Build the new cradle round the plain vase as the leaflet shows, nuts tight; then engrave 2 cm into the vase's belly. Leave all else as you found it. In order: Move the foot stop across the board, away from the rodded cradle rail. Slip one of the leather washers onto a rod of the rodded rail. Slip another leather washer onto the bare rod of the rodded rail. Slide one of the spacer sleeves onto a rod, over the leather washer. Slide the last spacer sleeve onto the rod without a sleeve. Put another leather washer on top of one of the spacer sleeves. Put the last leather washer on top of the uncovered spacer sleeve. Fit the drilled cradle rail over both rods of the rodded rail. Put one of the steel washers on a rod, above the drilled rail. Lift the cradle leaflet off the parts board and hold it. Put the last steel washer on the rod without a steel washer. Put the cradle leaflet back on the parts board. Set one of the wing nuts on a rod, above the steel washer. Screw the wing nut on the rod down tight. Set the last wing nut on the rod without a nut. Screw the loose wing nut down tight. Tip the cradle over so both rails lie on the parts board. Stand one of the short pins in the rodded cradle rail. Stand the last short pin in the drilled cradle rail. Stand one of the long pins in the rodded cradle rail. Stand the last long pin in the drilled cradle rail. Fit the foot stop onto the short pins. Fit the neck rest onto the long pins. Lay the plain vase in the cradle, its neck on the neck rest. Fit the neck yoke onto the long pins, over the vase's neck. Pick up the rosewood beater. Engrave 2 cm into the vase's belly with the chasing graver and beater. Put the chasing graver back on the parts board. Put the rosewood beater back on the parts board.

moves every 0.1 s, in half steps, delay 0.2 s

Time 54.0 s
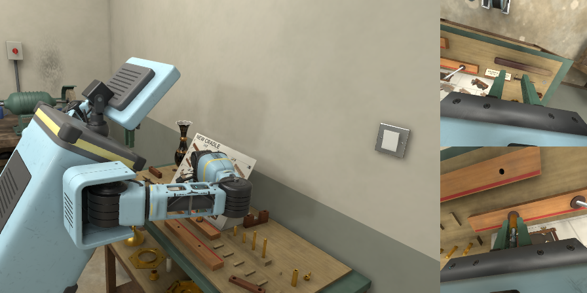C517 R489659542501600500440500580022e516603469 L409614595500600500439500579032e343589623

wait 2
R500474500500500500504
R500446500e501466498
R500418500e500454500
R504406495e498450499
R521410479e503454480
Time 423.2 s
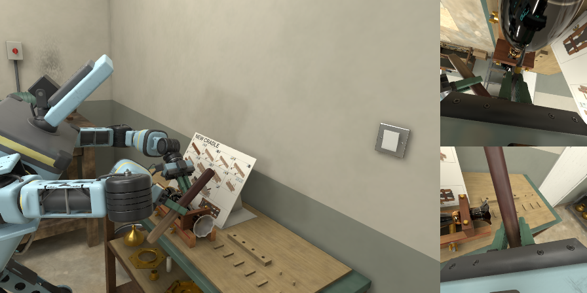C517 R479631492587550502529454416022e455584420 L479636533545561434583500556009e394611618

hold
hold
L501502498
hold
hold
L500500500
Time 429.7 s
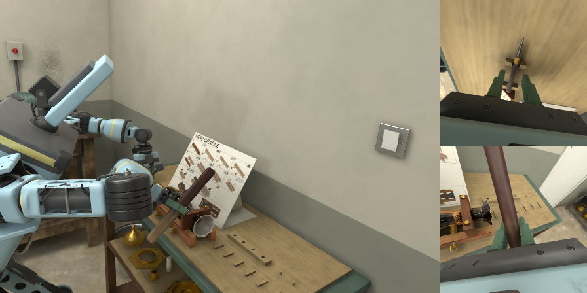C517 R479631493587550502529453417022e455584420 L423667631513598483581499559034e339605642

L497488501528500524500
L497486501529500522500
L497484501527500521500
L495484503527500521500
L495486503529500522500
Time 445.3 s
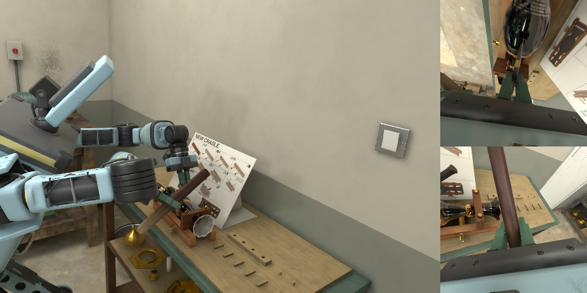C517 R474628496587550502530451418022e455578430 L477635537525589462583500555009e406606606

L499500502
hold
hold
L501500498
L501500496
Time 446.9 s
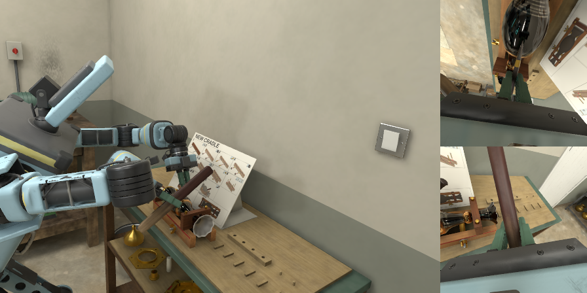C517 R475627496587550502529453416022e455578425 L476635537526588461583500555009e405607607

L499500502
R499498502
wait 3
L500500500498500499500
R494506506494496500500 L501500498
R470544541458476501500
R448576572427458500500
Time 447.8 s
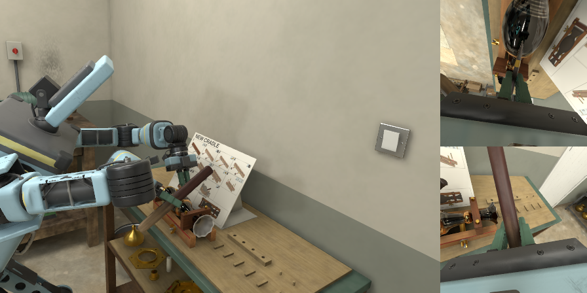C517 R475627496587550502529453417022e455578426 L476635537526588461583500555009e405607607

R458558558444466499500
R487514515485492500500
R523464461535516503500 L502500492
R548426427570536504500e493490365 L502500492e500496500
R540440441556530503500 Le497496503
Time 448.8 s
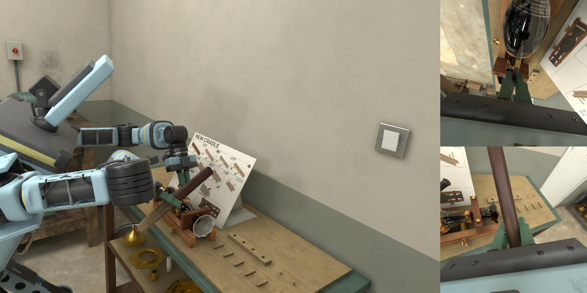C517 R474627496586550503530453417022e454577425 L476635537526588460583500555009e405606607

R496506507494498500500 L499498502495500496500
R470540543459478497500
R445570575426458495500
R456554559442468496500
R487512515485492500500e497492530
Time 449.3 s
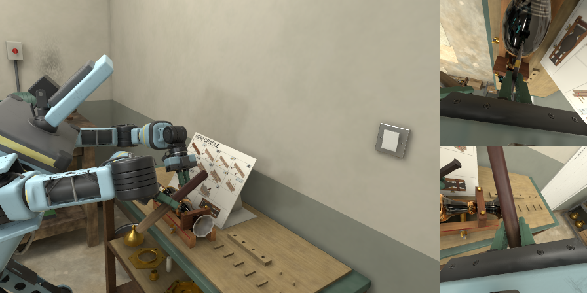C517 R470633502587550502538437432022e455577432 L476635537528587458583500555009e404607608

R523464461536518505500e491464436 L503498490
R549426425572536504500e485464369
R539440443556528503500e488486393 L501500496
R515476480521510500500e496502459
hold
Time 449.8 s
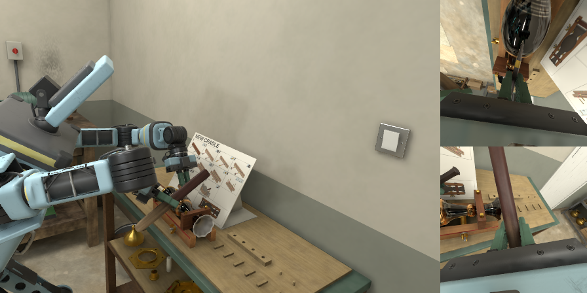C517 R473628497587549502530450419022e454573433 L477635537528587458583500555009e404608608

R499500502
hold
hold
hold
L499500497
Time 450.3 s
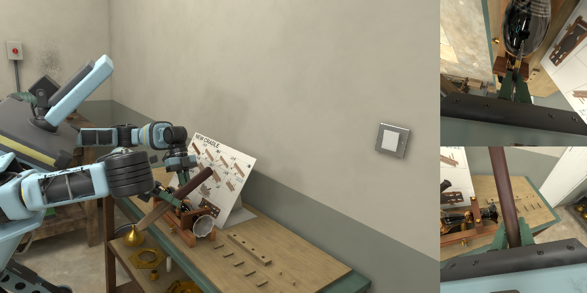C517 R474627496587550502529453417022e453573427 L477635537528587458583500555009e404607608

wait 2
L500500500
hold
L499498502496500499500
L499496504495500496500
R482522524477488499500 L499498504495500496500
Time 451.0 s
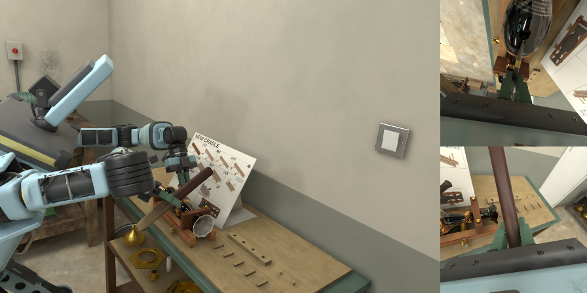C517 R474627496587550502529453417022e453573427 L477635537528587458583500555009e404607608

R452562566437464499500 L499498502497500497500
R447570575431460499500 L499500502
R470536541463478499500
R506488487511504504500 L503494497
R541438437560530504500 L511484493
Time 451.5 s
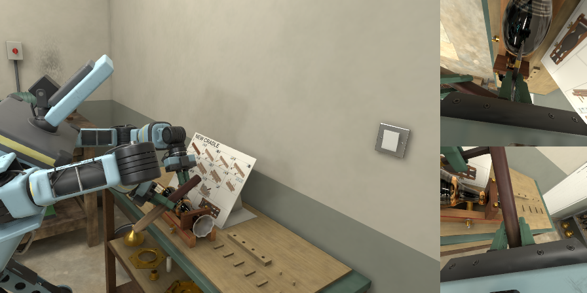C517 R467636506587549501541429443023e454573446 L476635538530585456583500555009e402609610

R548428429568536503500 L509484497
R527460460537520501500 L504494499
hold
hold
R500498500
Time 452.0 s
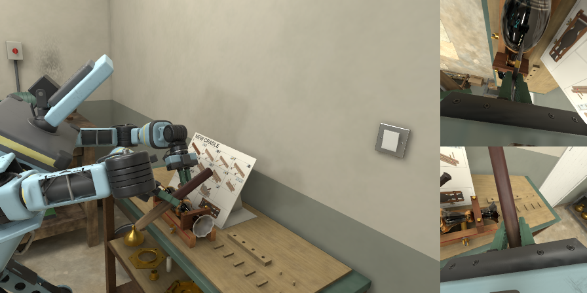C517 R473626496587550502529453416022e454573428 L478633537530584455583500555009e403608609

hold
R501498496 L499500496
R510498480501500498500 L507504479
R519496466 L512508462498500499500
R513498473 L510510468
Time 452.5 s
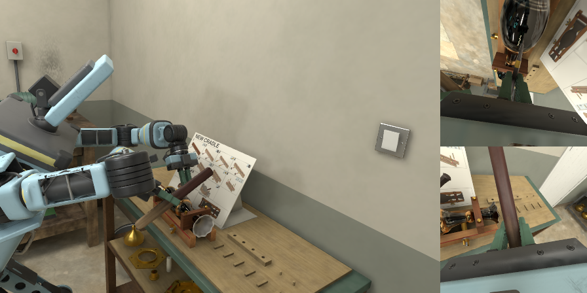C517 R473626497587550502529453417022e454573427 L478633537530584455583500555009e403608609

R504498489 L504508489
L499504502
hold
L500500500
hold
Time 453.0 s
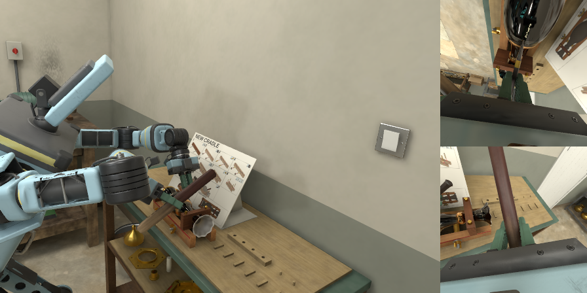C517 R476626492587549502529453417022e452574421 L480635532530584455583500555009e406609605

hold
hold
L499500502
hold
L499500502
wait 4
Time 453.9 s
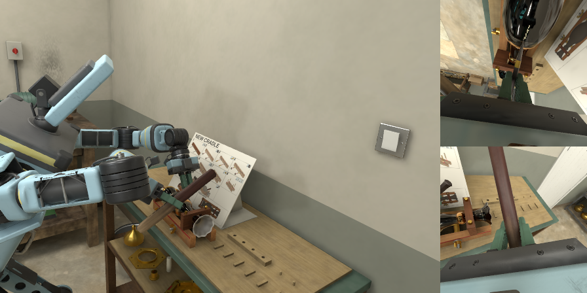C517 R476626492587549502529453417022e452574421 L480635532530584455583500555009e406609605

R496506507494496500500
R471542545458474499500e509488578 L500500500498500499500
R450576577427456498500
R460558561444468499500
R488512519487492500500 L499500504
R514462477536516505500 L492494506499500497500
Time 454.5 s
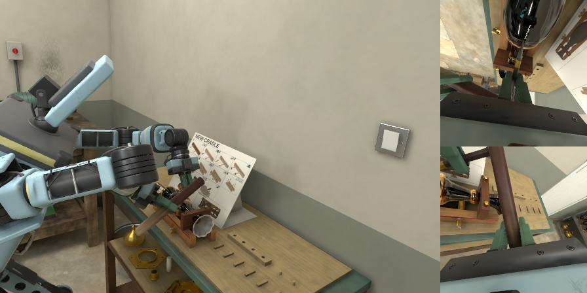C517 R470636502587549502541429443023e454572437 L479635533530584455583500555009e405609605

R532424452570536504500 L484490516
R527438460554530502500 L488496517
R511476485521510500500 L496506507
L502508501
hold
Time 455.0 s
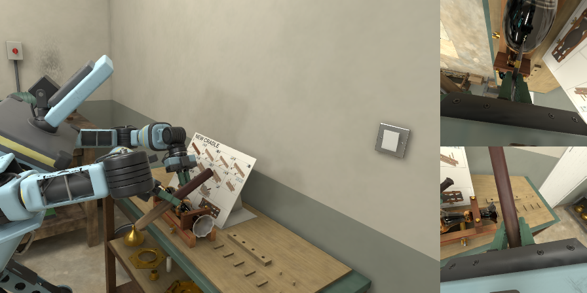C517 R474626496587550502529453417022e453573427 L477634536531583454583500555009e403610609

R498498499
hold
hold
hold
L501500498
hold
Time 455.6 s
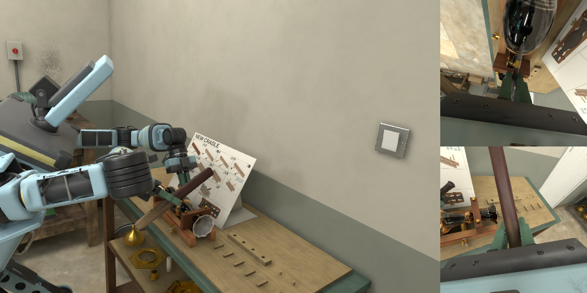C517 R474625496587550503530453417022e453573426 L477635536530584454583500555009e403610609

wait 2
L497498501496500499500e496496507
R496506507494496500500 L497498501495500496500
R471542545458476499500
R448574578427460498500 L499500502
R458558560442470496500
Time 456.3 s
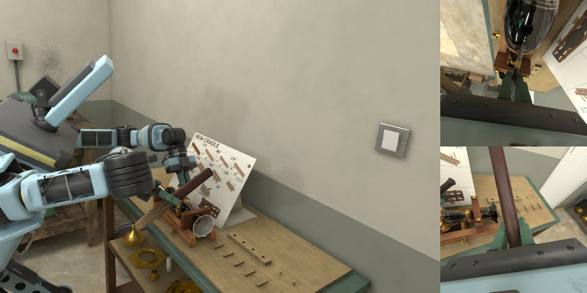C517 R473627497587550503532449420022e453573427 L477635535532582453583500555009e402610610

R489514515485492500500 L501498503
R525462462536514505500 L506490494
R550424423572536504500 L512484495
R538440439556528503500
R513478479519510500500 L502496501
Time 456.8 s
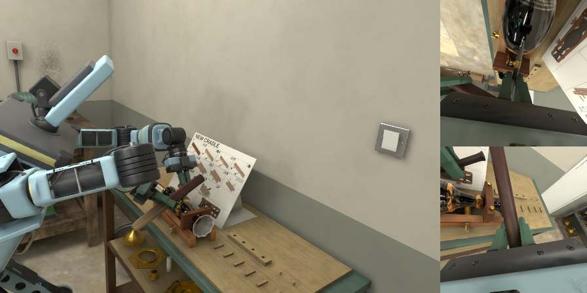C517 R470630501587549502536440428022e454573441 L478634536532582452583500555009e402610610

R501496503
hold
hold
hold
hold
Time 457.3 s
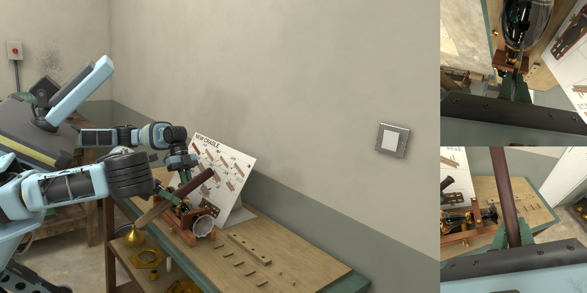C517 R474625496587550502529453417022e453573427 L479633536532582452583500555009e403609609

hold
hold
hold
R508500488502500501500e495494484 L503504484496500499500
R514500477 L507508473495500496500
R510498482 L505510477
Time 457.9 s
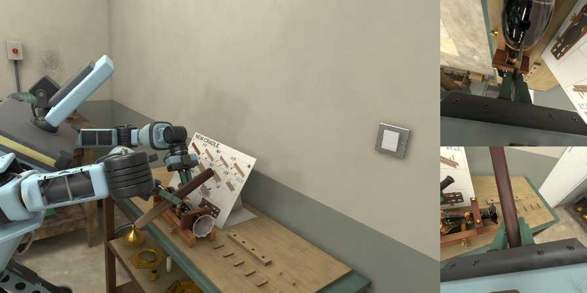C517 R474625496587550502529453417022e453573425 L479633536532582452583500555009e403609609

L501506490
hold
hold
hold
L500500500
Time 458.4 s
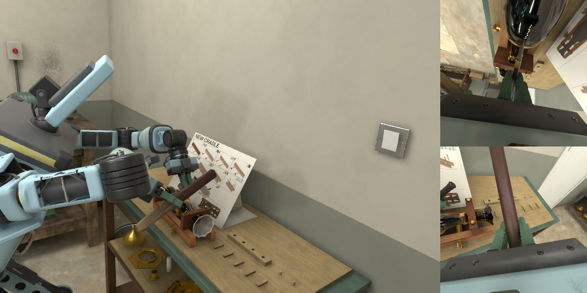C517 R476625493587550503529454416022e452573422 L479635532533580451583500555009e404611607

hold
R500500500
L501500503
L501500504
hold
hold
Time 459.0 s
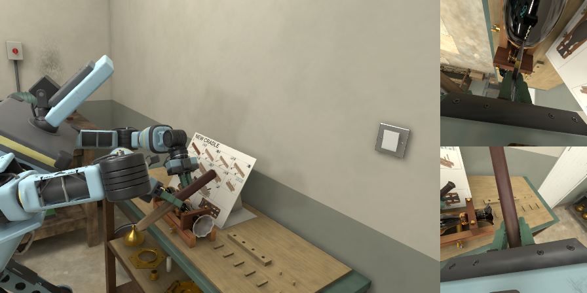C517 R476625493587550503529453416022e452573422 L480635532533580451583500555009e404611607

hold
L499500497
R494506506494496500500 L499502497
R470542543456476499500 L501502498498500499500
R447574575425458497500
R458556560442468496500
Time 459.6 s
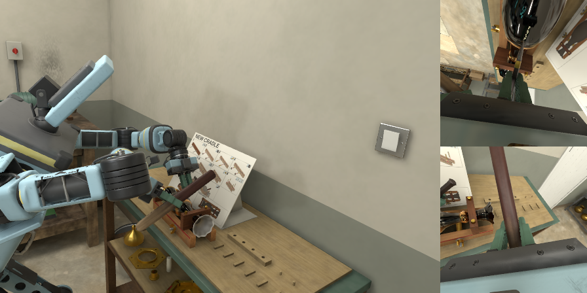C517 R475627494587550502532449420022e453573423 L480635532533580451583500555009e404611608

R488512517485490500500 L499500504
R514462477536514505500 L492492506
R532424452572536504500 L484490518
R527438462556528501500 L486496517
R511476487521510500500 L496506507
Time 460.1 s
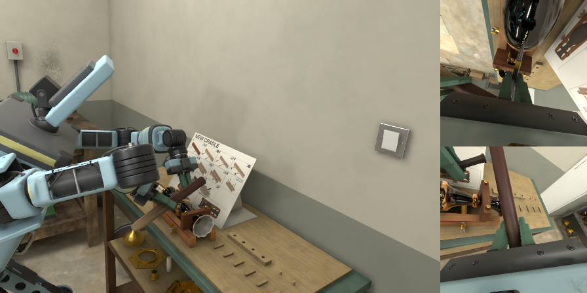C517 R471630500587549501536440429022e454573438 L478635534533580450583500555009e403611609

hold
hold
L499500497
hold
hold
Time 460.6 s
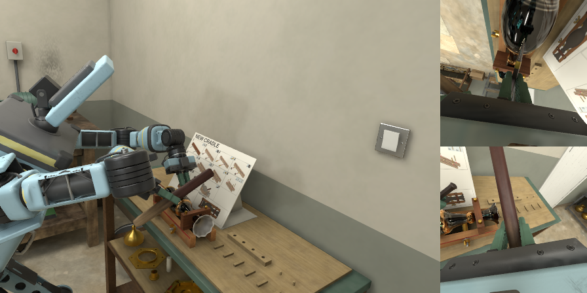C517 R473625497587550502529453417022e453573427 L477635536533580450583500555009e401612611

hold
L501498503497500497500
R494506506494496500500 L501496504495500496500
R467540544458476499500 L499498504495500496500
R442570578425458497500
R455552561442468496500e495494614
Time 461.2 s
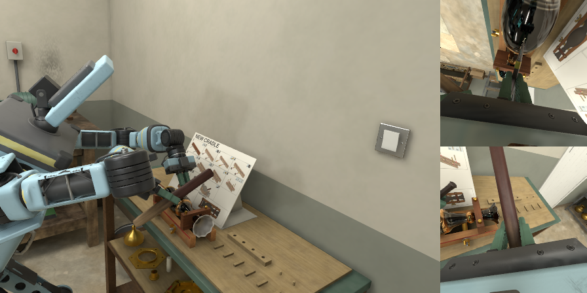C517 R473625497587550503530452418022e453573428 L477635536534579448583500555009e400613612

R486512517485492500500 L501500503
R522464463536514505500 L507490492
R549428425572534506500 L511484493
R540440439556528503500 L509488499
R514476477521510500500
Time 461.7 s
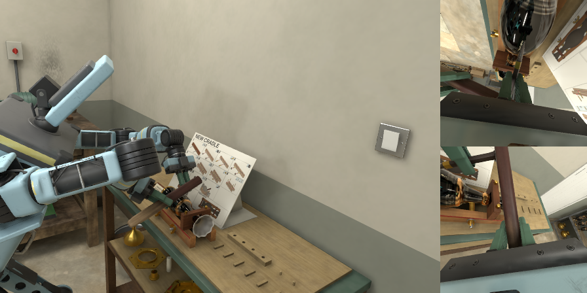C517 R467632505587549501538434436022e454572443 L477635537535578448583500555009e400613612

L499498504
hold
hold
L501500498
hold
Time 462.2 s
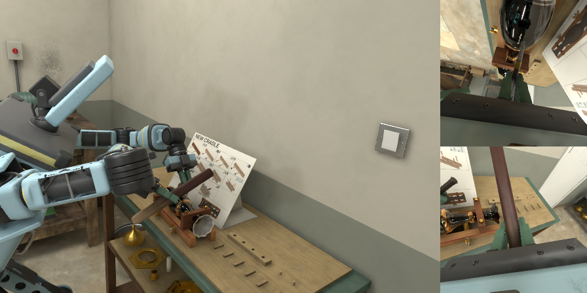C517 R472624498587550502529452417022e453572428 L478633537535578447583500555009e401612611

R500500500
hold
hold
R506486495506502500500 L492484512503500503500
R508474494512504502500 L485472527508498507500
R501480511522508503500 L471486552517498512500
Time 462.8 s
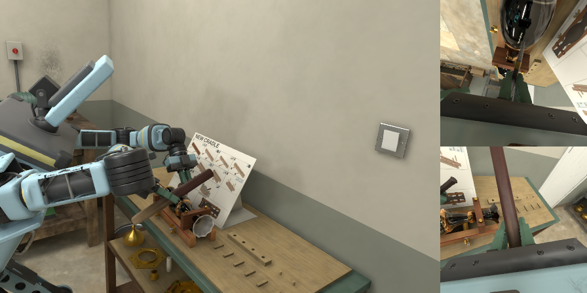C517 R472624497587550502529453417022e453572428 L478633537535578448583500555009e401612611

R492494533528512505500 L458514573526500519500e478468529
R488500544532512506500 L453526588529498522500
R487500546532512504500 L452526592529498522500
R486500544532512504500 L449526589527498519500
R486500544532512504500 L446528590526498519500
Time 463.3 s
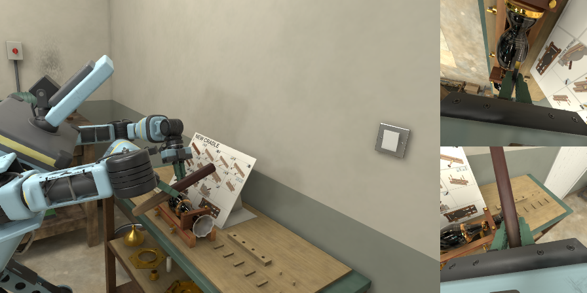C517 R471621503585553507523475406022e454574429 L469633555524591465582500557009e397605617

R485498546532512504500e505512537 L446530590522498516500
R485500546532512506500e501500536 L447532588519500514500
R488500544534512506500e495488536 L447532588517500512500
R488500544534512505500 L447534588513498511500
R486498544532512504500 L448534584510498507500e440502536
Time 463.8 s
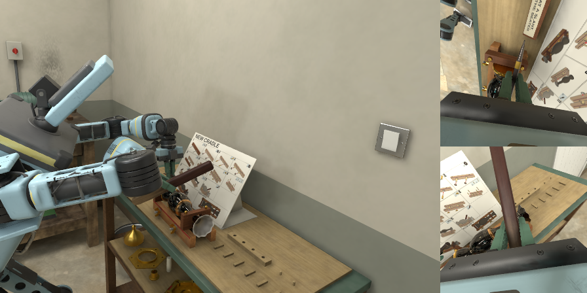C517 R467621517583554513510509401022e455576441 L454642581509599487581500558009e384604628

R485498546532512506500 L449534582508500507500e439500533
R488498544532512506500 L448534584509500505500e436506530
R487500540530512505500 L446534584509500505500e435506527
R490498532524510503500 L449534582509500505500
R493500523516506501500 L449536582506498506500
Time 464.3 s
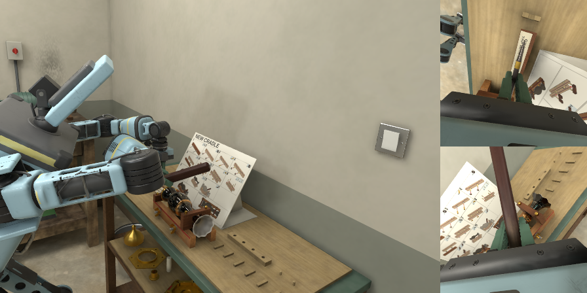C517 R464621528582554519498536407022e456580449 L441651602504600495581500559009e370605635

R496500511 L446534584506498506500
R499500504 L447534582509500505500
R500498500500500500500 L451540575509500505500
L460542565507500504500
L474544542
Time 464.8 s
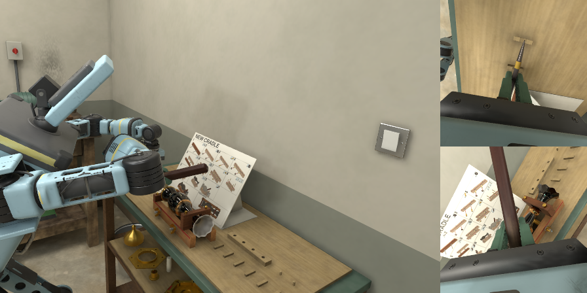C517 R463621532582553521494545411022e456583453 L427660624499600501580500559009e353606641

L488540519
L496524505
hold
hold
hold
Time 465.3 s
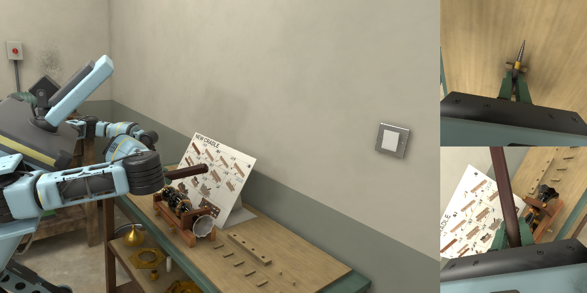C517 R463621532582553521494545411022e456583453 L422670632498600503580500560009e347609641

hold
R499500502 L501498498
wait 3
L500506500
L500512500500498500500
L500514500
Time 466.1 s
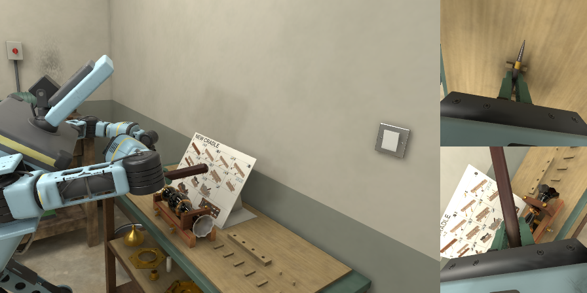C517 R463621532582553521494545411022e456583453 L422670631498600503580500560009e347609641

L499512502
hold
hold
hold
L500500500500500500500
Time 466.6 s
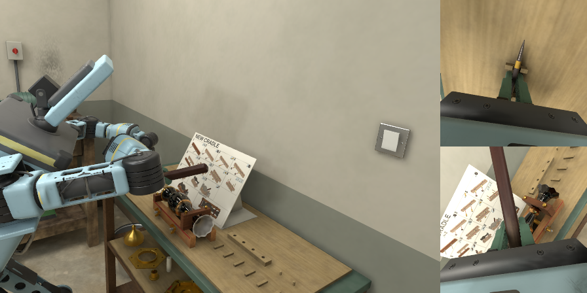C517 R463621532582553521494545411022e456583453 L422672631498600503580500560009e347609641

hold
hold
hold
L500500500500500500517
hold
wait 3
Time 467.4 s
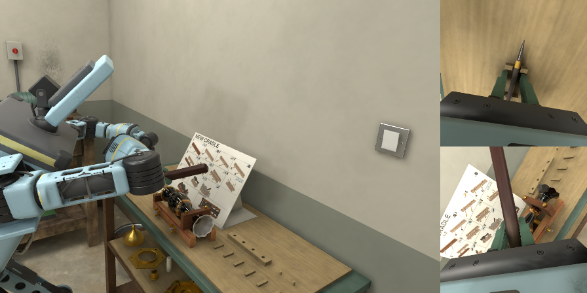C517 R463621532582553521494545411022e456583453 L422672632498600503580500560026e347609641

hold
L504478495499498502534
L510454482495498503500
L523442455484496503500
L537440430475492507500
L545440418470490507500
L547440412468490507500
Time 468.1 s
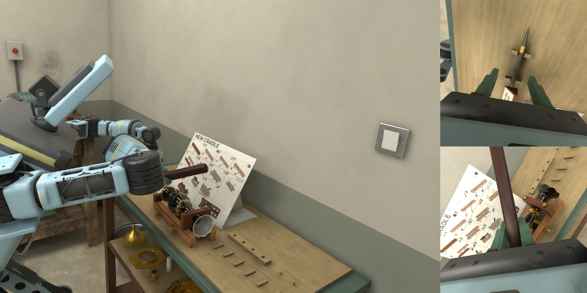C517 R463621532582553521494545411022e456583453 L426662625496600495578506562060e350608641

L545442411466490508500e562492482
L545442411466492508500e559488481
L547442412468490507500e557494478
L546442414468490507500
L546440414467490506500
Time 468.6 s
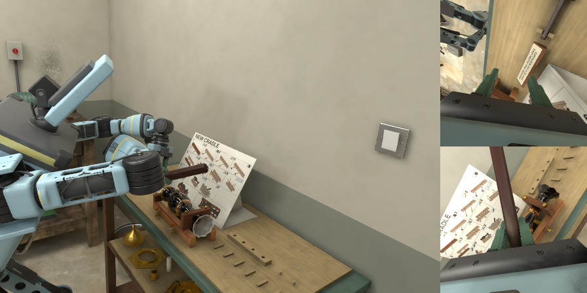C517 R463621532582553521494545411022e456583453 L438646601490593466571531563060e367607637

L546438414467490506500
L548440415468490507500
L548440415468490507500e553494466
L548440415468490507500
L548438416468490507500
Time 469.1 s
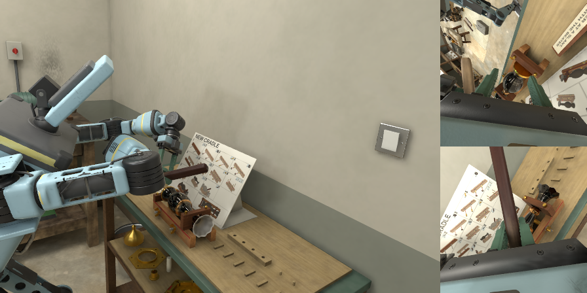C517 R463621532582553521494545411022e456583453 L451630578489579439563553557060e382607629

L548438416467490506500
L548438416467490506500
L546440416468490507500e541500458
L543448419471492505500e538496460
L528472433480494504500
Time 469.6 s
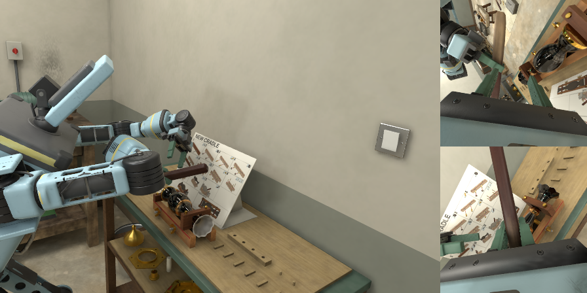C517 R463621532582553521494545411022e456583453 L463613555491556418554572543060e396607618

L511496451
R499498502 L502504473
L501502492498498499500
hold
hold
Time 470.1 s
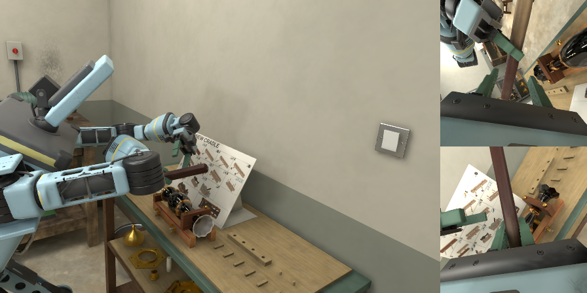C517 R463621532582553521494545411022e456583453 L468608541492546412550578536060e402607611

hold
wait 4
L497504484
L495508469499498502500
L494512458
L496516459501498503500
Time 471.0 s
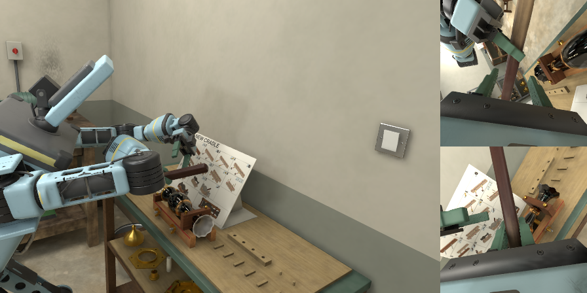C517 R463621532582553521494545411022e456583453 L468609538493545411549579536060e402609611

L496518459
L497518463
L498516468
L498514472
L499508485
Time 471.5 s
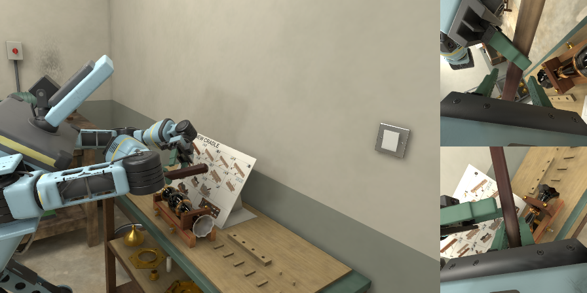C517 R463621532582553521494545411022e456583453 L467613529493546411548579537060e403611609

L499502496
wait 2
L500500500500500500460
L500500500500500500460
L500500500500500500460
L500500500500500500460
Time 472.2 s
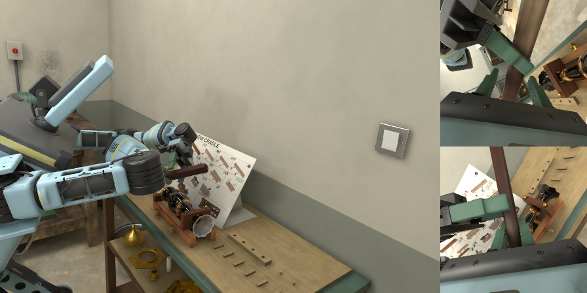C517 R463621532582553521494545411022e456583453 L467615526493546411548579537053e404612607

L500500500500500500467
hold
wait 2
R500500500500500500523
hold
hold
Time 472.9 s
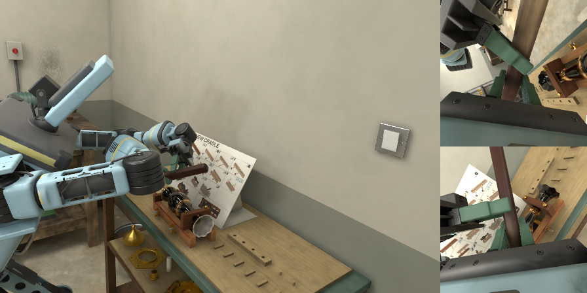C517 R463621532582553521494545411022e456583453 L467615526493546411548579537032e404612607

hold
hold
hold
R478486495e492468504
R456472488502502501500e480430510 L497500503
R438460478504506501500e469410513 L483508520505502497500e488492517
